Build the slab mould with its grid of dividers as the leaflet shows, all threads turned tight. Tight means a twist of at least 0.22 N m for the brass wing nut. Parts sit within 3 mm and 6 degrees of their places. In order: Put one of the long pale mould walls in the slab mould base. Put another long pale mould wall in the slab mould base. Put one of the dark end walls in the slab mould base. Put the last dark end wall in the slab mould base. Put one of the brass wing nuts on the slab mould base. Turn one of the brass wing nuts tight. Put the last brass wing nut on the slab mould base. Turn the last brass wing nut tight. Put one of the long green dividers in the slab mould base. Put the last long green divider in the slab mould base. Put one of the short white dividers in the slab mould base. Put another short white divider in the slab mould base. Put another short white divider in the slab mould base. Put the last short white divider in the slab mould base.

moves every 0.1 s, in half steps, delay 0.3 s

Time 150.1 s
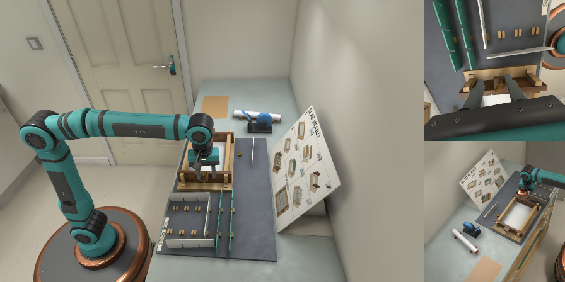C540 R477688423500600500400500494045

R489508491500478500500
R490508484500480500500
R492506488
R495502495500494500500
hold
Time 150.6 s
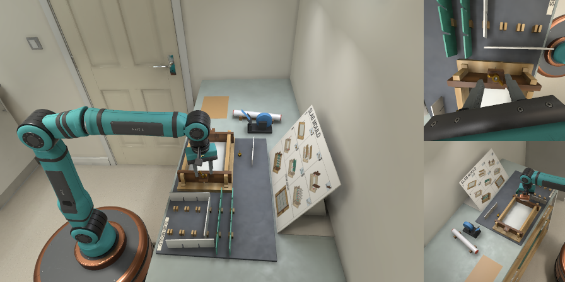C540 R475690426500600500403500478046

hold
hold
R498498500500500500496
hold
R498498500500500500496
hold
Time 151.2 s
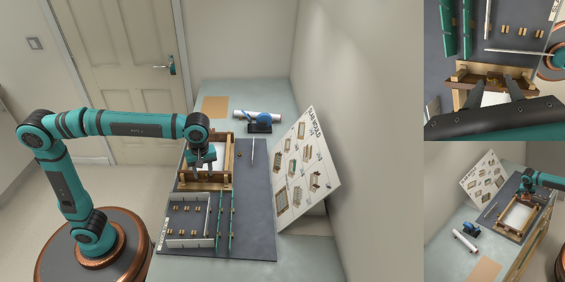C540 R475690425500600500403500475044

R498498501500500500496
hold
R498498501500500500496
hold
R498496500500500500496
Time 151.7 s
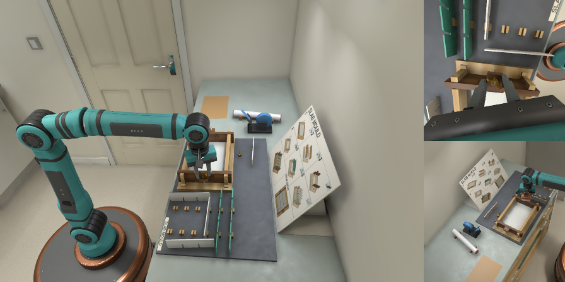C540 R475690425500600500403500475034

hold
R498496500500500500496
R498498501
R498498501500500500496
hold
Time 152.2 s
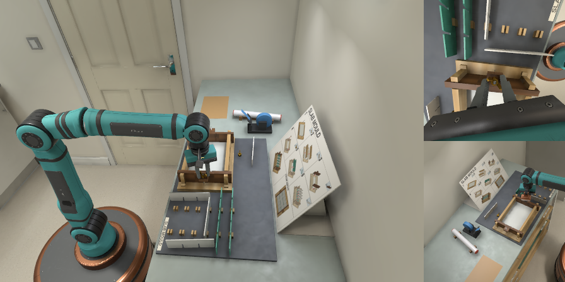C540 R475690425500600500403500475022

R498498501500500500496
hold
R498498501500500498496
hold
R498498499500522500496
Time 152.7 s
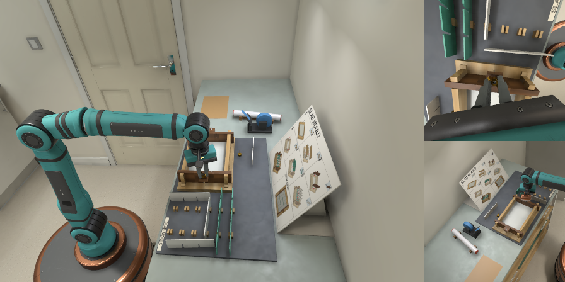C540 R475690425500600500403500475015

R498498499500560500500
R498498500500594500500
R498498500500612500505
R498498500500618500500
R498498500500620500500
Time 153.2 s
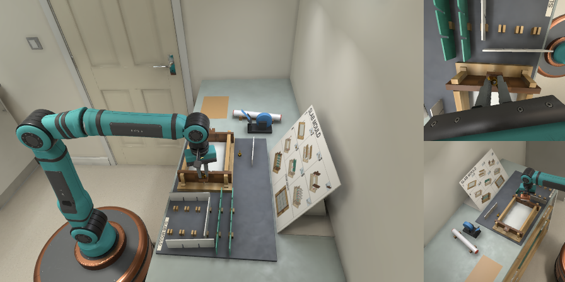C540 R475690425500600500400500495014

R498498501500620500500
R498498501500618500500
R499498501499618499500
R497498500498620499500
R497498501500620500500
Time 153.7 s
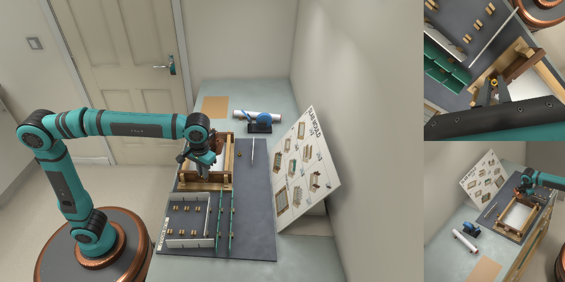C540 R475690425500600500434500575014

R498498501500620500500
R498498502500620500500
R498498500500620500505
R498498501500600500500
R498498501500562500500
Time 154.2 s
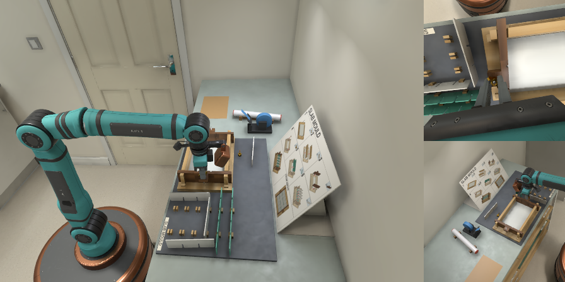C540 R475690425500600500517500599015

R498498501500528500505
hold
R498498501500506500505
hold
hold
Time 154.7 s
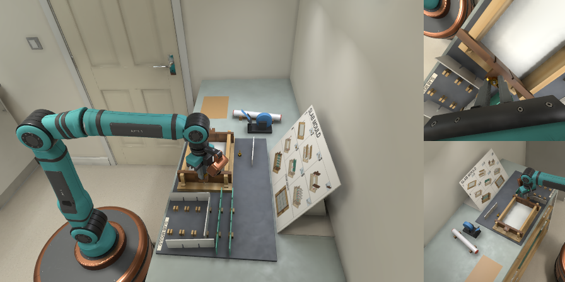C540 R475690425500600500564500577017

hold
R498498501500524500500
R498498501500548500500
R497498500500566500505
R496498502500568500505
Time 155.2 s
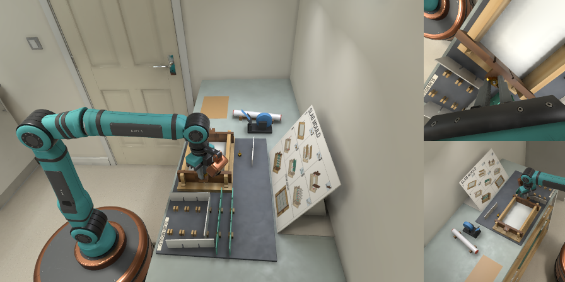C540 R475690425500600500565500576017

R497498500500550500505
R497498501500528500505
R497498501500512500505
R497498501498508499505
hold
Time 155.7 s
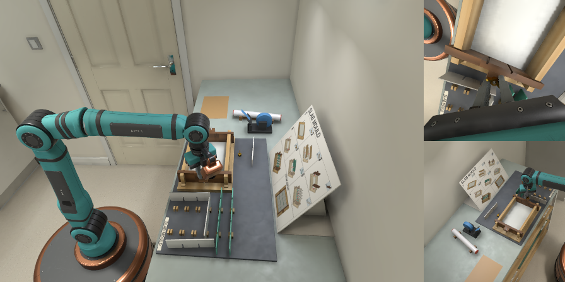C540 R475690425500600500589500546020

R497498501500504500500
hold
hold
hold
hold
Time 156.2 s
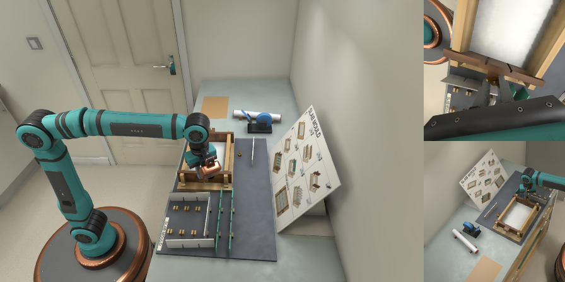C540 R475690425500600500590500544020

hold
R496500503
hold
hold
R496500503500502500516
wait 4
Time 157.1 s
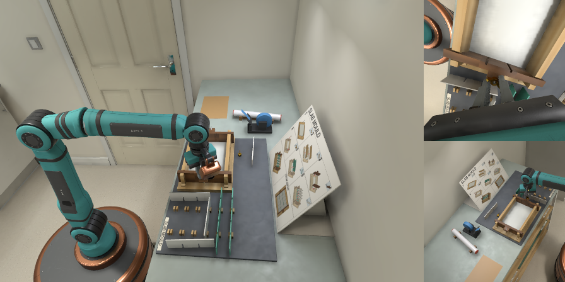C540 R475690425500600500590500544030

hold
R498496499500500500493
hold
R498498499500500500493
R497498501
R497498501498500499493
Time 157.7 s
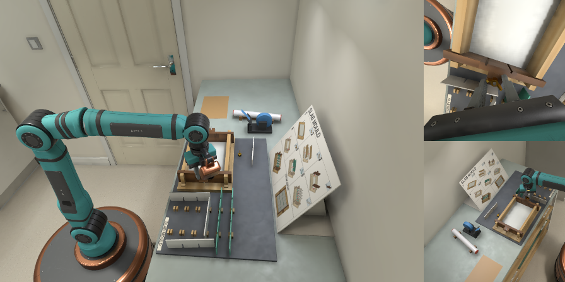C540 R475690425500600500590500543029

hold
R497498501500502500500
hold
R499498502500518500493
R499498502500542500504
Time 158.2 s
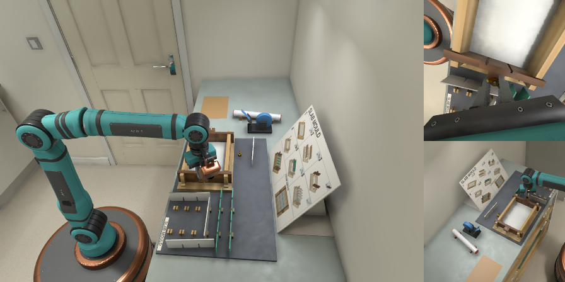C540 R475690425500600500590500544020

R499498502500552500500
R497498501500542500500
hold
R498498501500512500504
hold
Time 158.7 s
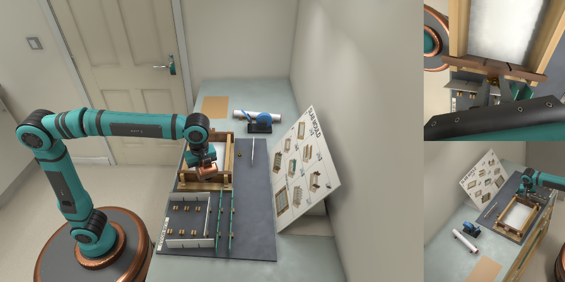C540 R475690425500600500596500526021

hold
hold
hold
R498498502498504500515
hold
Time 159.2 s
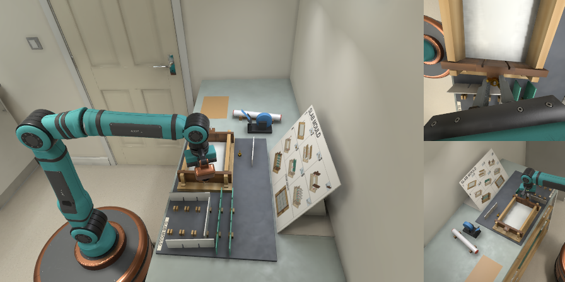C540 R475690425500600500598500521021

hold
R498496500
hold
hold
hold
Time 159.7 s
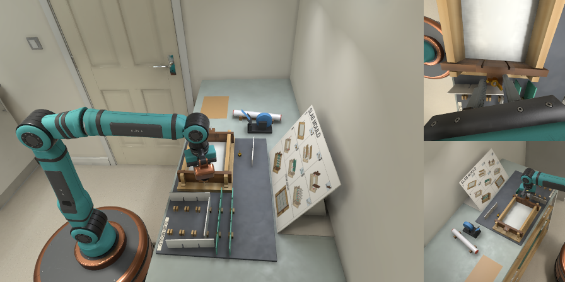C540 R475690425500600500598500520036

R500482502
R504466509
R522458531500502500500
R544462556
R564476578500504500500
R574490591500506500500
R578496598502508498500
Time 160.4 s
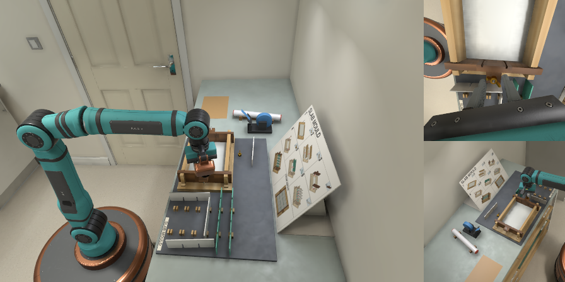C540 R477685428500600500598500519036

R578498599502508498500
R579496598502506500500
R580498599500506500500
R581500598500506500500
R578506597500506498500
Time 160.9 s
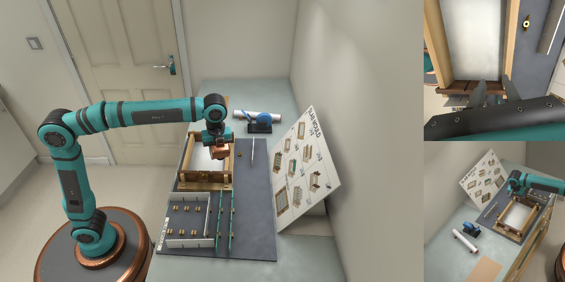C540 R494683448500600500599500514036

R568520585502506498500
R555538570502506500500
R534556544
R514568519
R504560504
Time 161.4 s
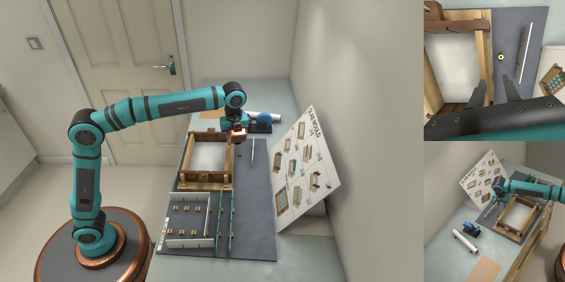C540 R511686468500600500600500510036

R498546498500500498500
R498526498
hold
R498500500
hold
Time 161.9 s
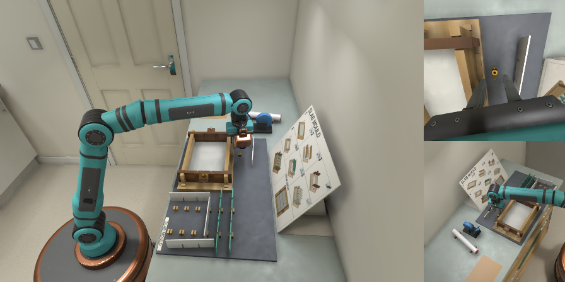C540 R514697472500600500600500508036

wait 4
R498496498
hold
hold
hold
R498498500500500500486
hold
hold
hold
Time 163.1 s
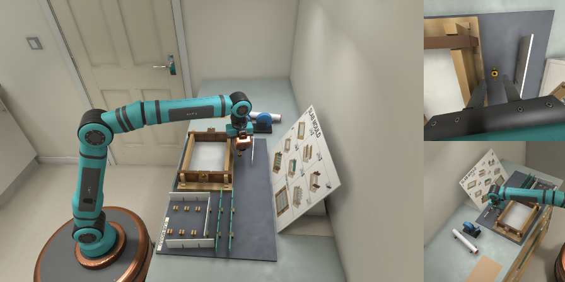C540 R514699472500600500600500508036

R498500500
R500510500
R500524500500502500500
R500536500
R500538500
R498536500
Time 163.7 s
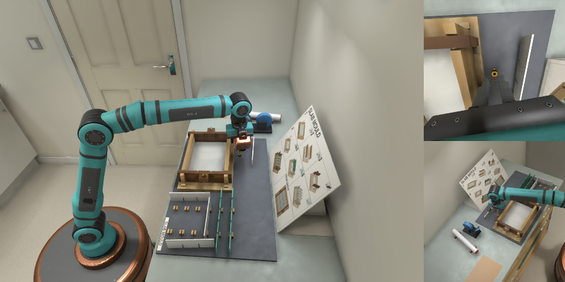C540 R515700472500600500600500508022

R498530500
R498518500
hold
hold
hold
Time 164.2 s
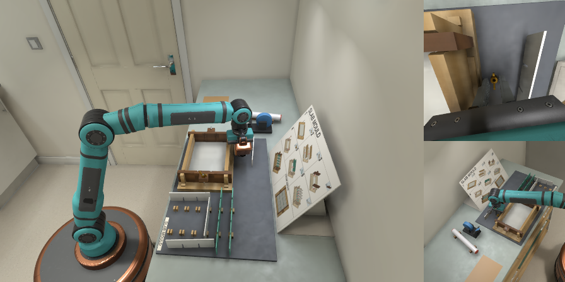C540 R515708472500600500600500508022

R498496500500500500478
hold
hold
hold
R498494500
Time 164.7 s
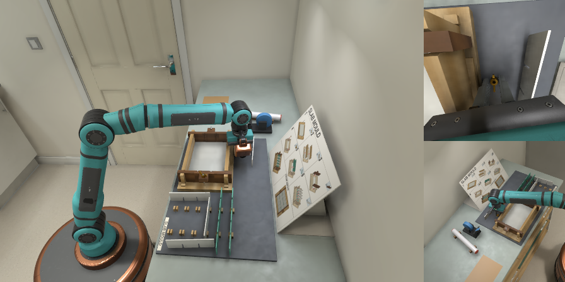C540 R515709472500600500600500508015

R498482500
R498464500
R498438500
R498416500
R494398504
R485394511
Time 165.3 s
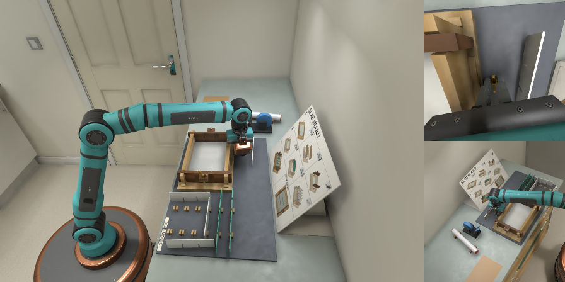C540 R515704472500600500600500508014

R462408531
R438432553
R418458572
R410478579
R408492581
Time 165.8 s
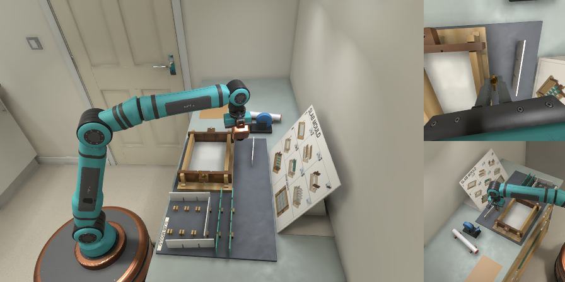C540 R510684477500600500600500508014

R410498579
R416502572
R427504563
R446506546
R464508529
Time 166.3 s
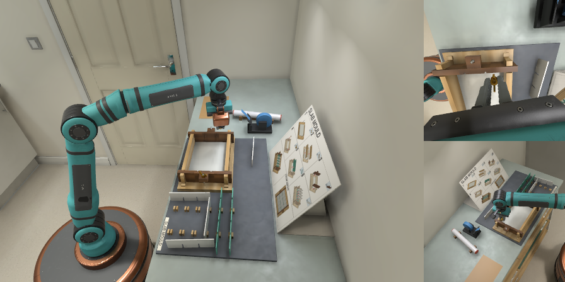C540 R490682494500600499600500508014

R481508515
hold
hold
hold
R498504498
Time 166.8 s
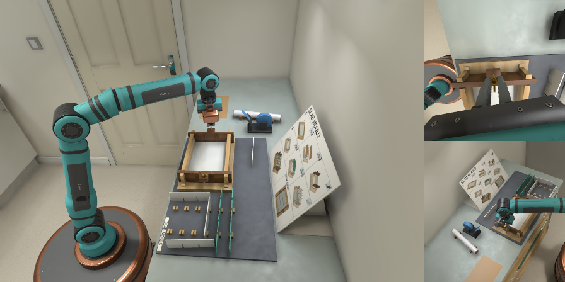C540 R483684501500600500600500508014

R498512496
R498518498
R496520498
R498518498
R498516498
R498510498
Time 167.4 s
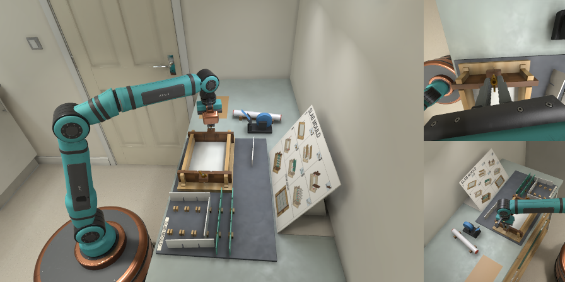C540 R483686501500600500600500508014

hold
hold
R498498498500532500500
R496498498500562500500
R496498498500584500500
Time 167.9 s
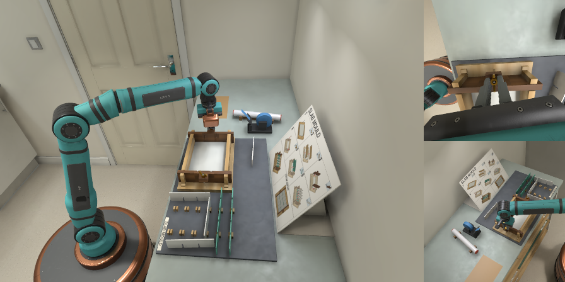C540 R483690501500600500600500508014

R496498498500590500500
R498498498500592500500
R497498499500586500500
R497498499500560500500
hold
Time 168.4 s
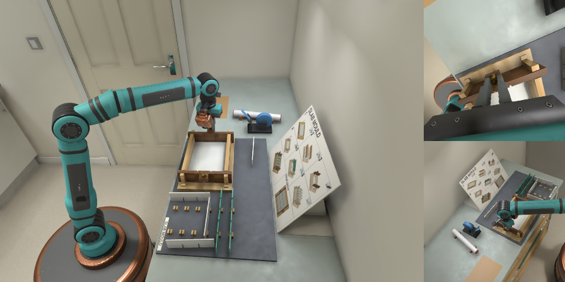C540 R482690501500600500591500459014

R499498498500510500500
hold
hold
R499498499500500500531
hold
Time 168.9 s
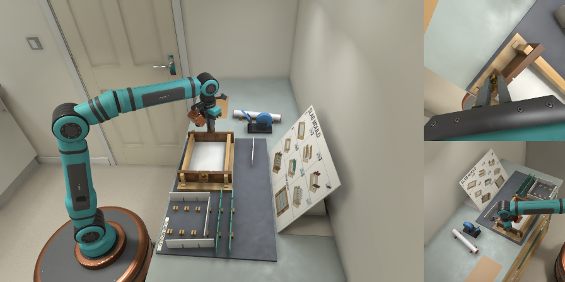C540 R482690501500600500572500431014

hold
hold
R496496498
R490488498
R482480498
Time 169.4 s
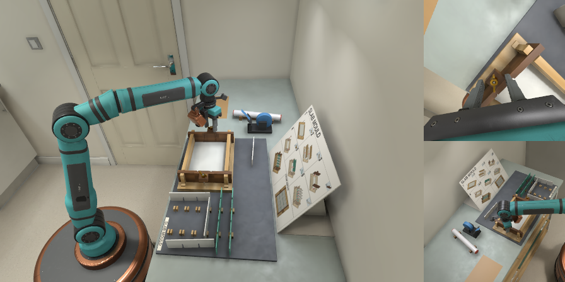C540 R482690501500600500572500431045

R466480494500494500500
R454486489500488500500
R449494493500484500500
R453496505501482499500
R467498523500482500500
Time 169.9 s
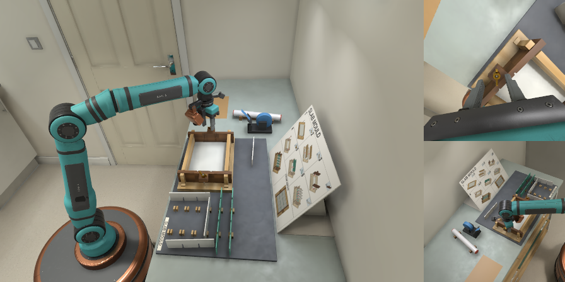C540 R479687501500600500574500432045

R479498538500482500500
R495498546500482500500
R511498546500482500500
R526498538500482500500
R536498527500480500500
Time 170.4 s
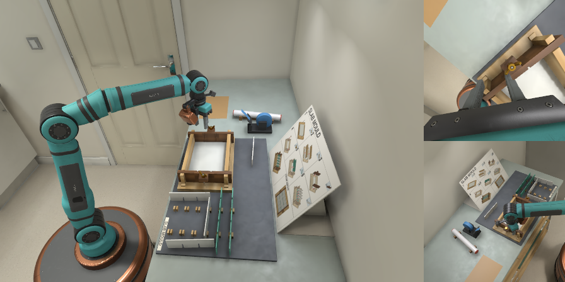C540 R471687505500600500582500443046

R540500508502480499500
R540498489502482499500
R532498470502482499500
R522498458500482500500
R506496447500482500500
